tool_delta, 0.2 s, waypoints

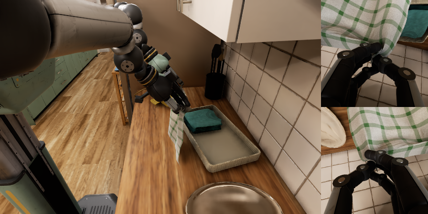R 56 316 481, 61 77 18, -8 -17 98, 0, tips 0 -7 144, 23 -7 143, 0 8 149, -23 -5 144. L 53 314 625, 62 77 -16, 0 21 98, 0, tips 0 6 144, 23 2 144, 0 -12 148, -23 6 143. Base. Camera 1524, -2 55 84, 100 4 0

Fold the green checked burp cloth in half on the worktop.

R499501499t500510495i500501501m500484494r500499499 L499499499501499499500t500487493i500502498m500515494r500500500 B500500500
